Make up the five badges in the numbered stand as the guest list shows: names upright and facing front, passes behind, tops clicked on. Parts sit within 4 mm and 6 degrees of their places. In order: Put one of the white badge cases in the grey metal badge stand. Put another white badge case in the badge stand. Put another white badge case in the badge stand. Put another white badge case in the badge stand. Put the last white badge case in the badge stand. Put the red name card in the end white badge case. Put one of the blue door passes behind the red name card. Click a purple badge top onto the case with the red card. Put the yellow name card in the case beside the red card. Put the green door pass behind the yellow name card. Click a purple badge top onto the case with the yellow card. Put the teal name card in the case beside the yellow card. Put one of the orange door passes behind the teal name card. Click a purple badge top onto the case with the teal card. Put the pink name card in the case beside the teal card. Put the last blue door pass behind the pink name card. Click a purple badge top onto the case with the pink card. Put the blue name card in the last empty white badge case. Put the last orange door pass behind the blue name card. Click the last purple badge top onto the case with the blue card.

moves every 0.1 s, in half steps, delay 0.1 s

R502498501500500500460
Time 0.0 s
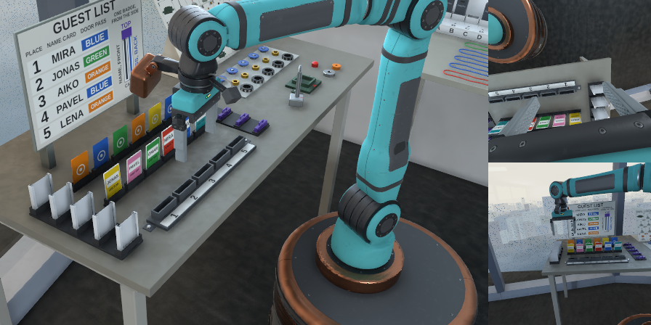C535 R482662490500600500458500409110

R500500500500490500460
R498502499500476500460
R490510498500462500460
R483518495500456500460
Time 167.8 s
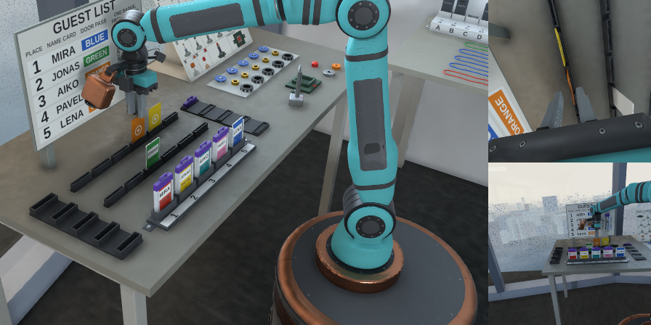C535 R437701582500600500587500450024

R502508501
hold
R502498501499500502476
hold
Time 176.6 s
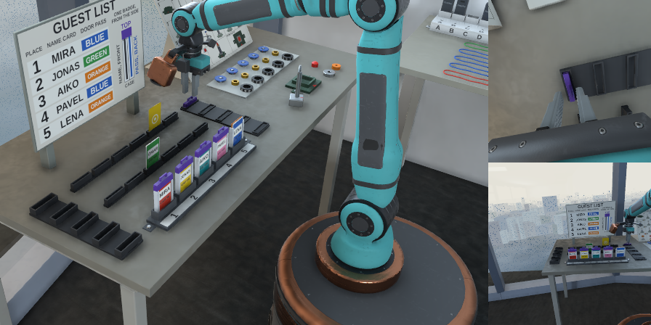C535 R468714640500600500587500450024

R503538499
R503538499
R503530499
hold
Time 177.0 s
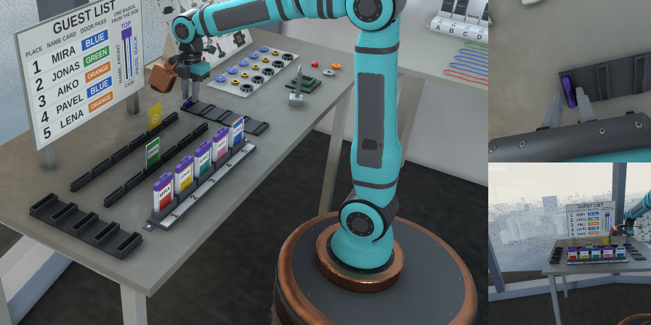C535 R468720640500600500587500450024

hold
hold
R501500498500500500476
hold
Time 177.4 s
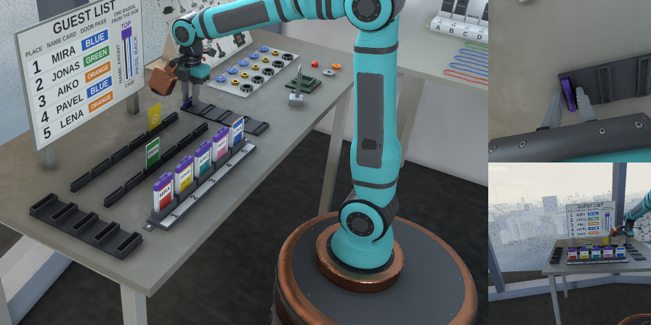C535 R468721640500600500587500450011

hold
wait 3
R502486501
R503474499
R504454495
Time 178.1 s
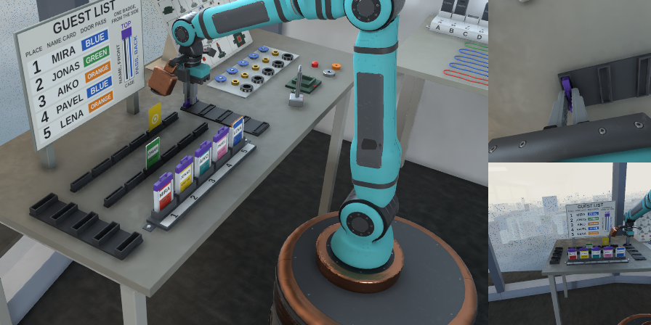C535 R468720640500600500587500450009

R509440484
R526436455
R545438421
R561444394
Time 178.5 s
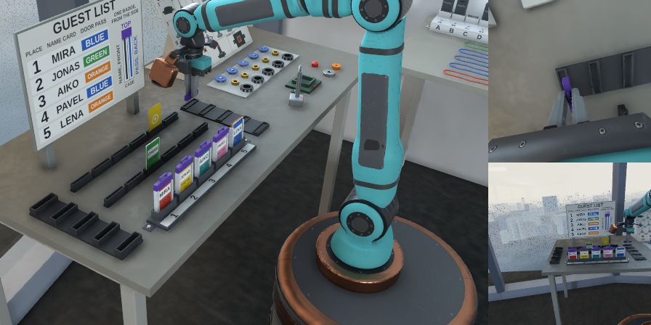C535 R471711635500600500587500450009

R570450378
R575454371
R576456370
R577458368
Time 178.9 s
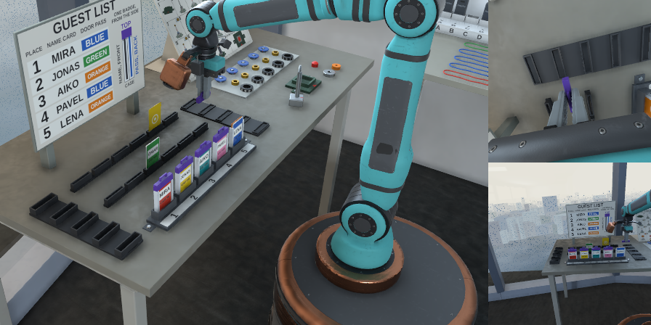C535 R482704616500600500587500450009

R579458369
R577458368
R578460370
R573466377
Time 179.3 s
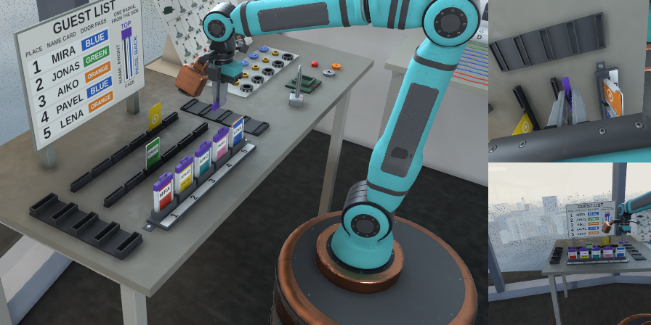C535 R494697596500600501587501450009

R566474389
R550490415
R533504444
R517508470
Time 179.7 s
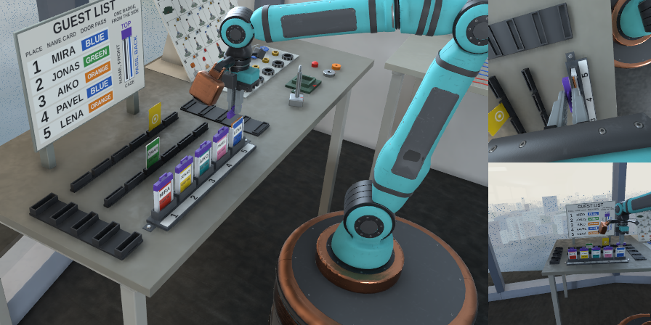C535 R503695582500600500587500450009

hold
hold
hold
hold
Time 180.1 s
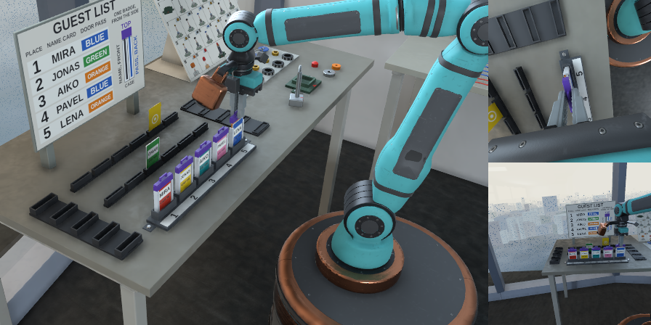C535 R503696580500600500587500450009

hold
R502504501
R504508502
R504512502
R502514501
R502516501
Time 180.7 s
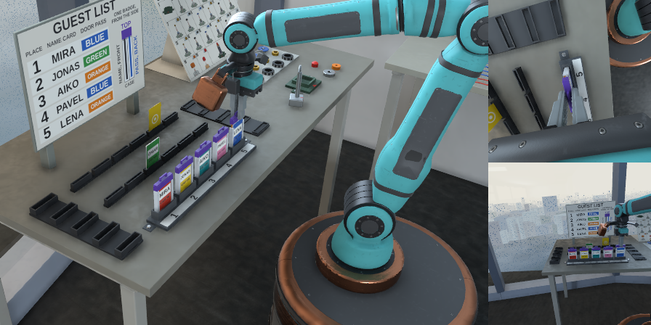C535 R504697580500600500587500450009

R503518499
R503522499
R503524499
R500524500
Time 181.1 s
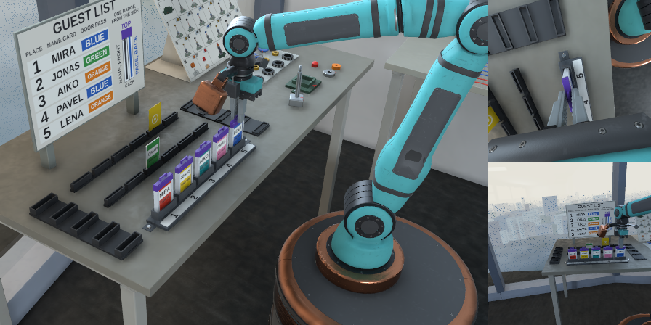C535 R504700580500600500587500450009

R500526500
R501528498
R501526498
R501516498
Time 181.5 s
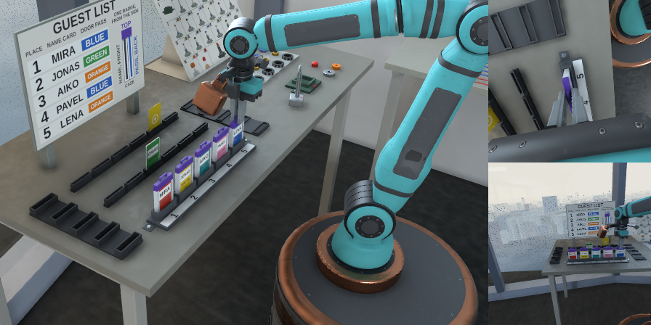C535 R504700580499600500587501450009

R501504498
R501490498
R503476499
R503474499
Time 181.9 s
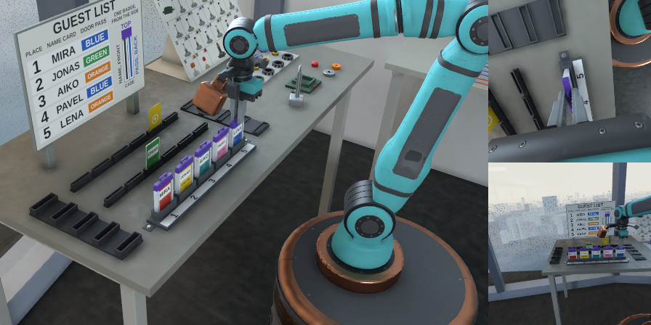C535 R504700580500600500587500450009

hold
hold
hold
hold
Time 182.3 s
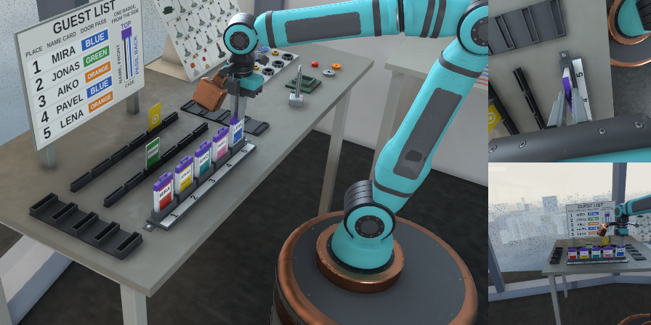C535 R504697580500600500587500450009

hold
R503506499
R503516499
R501518498
R501516498
hold
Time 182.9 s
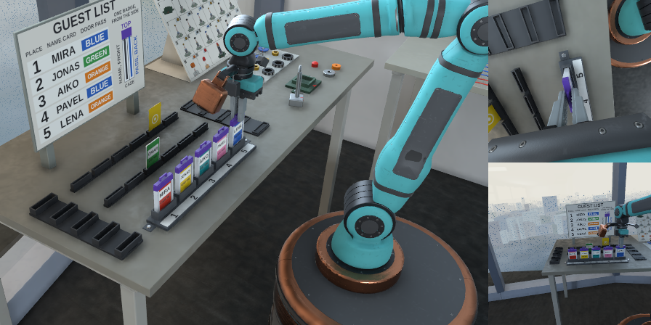C535 R504700580500600500587500450009

hold
hold
R503500499500500500515
hold
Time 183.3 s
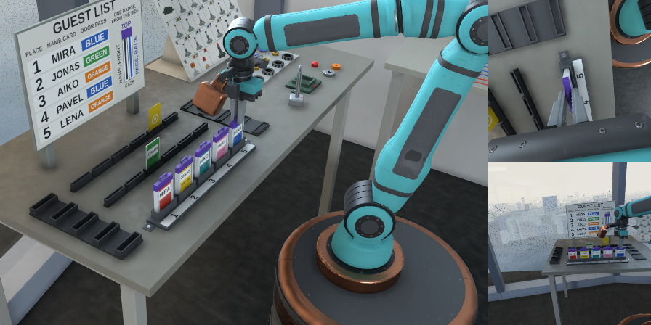C535 R504700580500600500587500450015

hold
hold
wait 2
R500486500500500500536
R500470500
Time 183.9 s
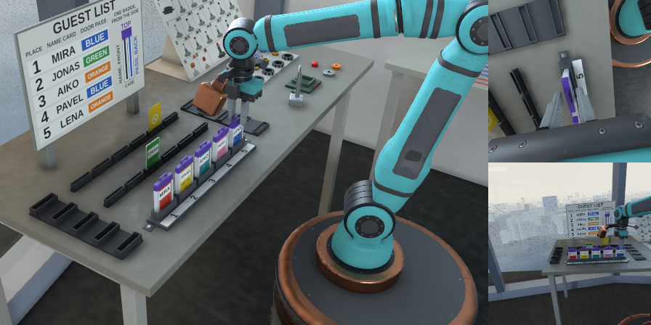C535 R504700580500600500587500450034

R502444501
R503422499
R508406497
R514400493
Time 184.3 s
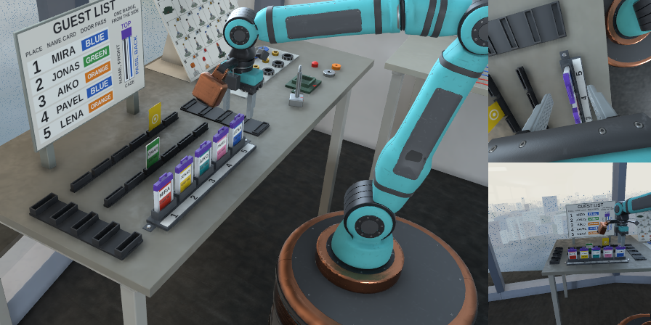C535 R504690580500600500587500450060

R523402488
R529410482
R529430482
R523450486
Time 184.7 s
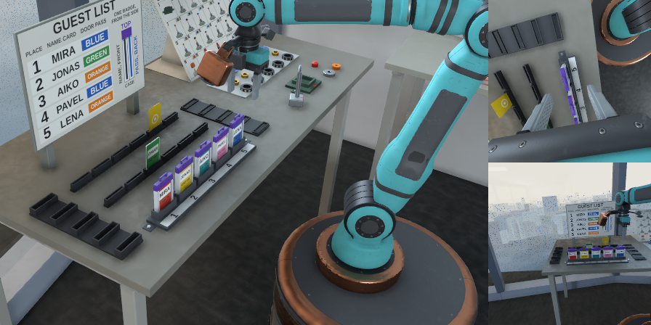C535 R507677578500600500587500450060

R515470491
hold
hold
hold
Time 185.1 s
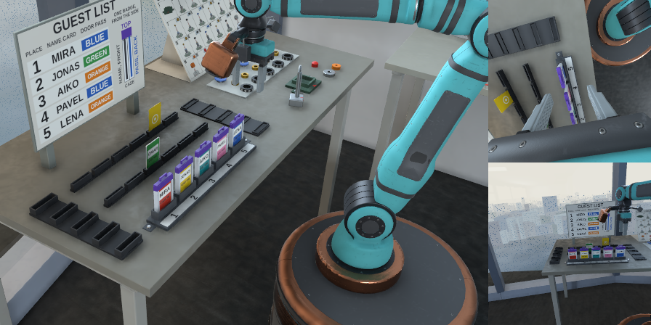C535 R509673577500600500587500450060

hold
hold
hold
hold
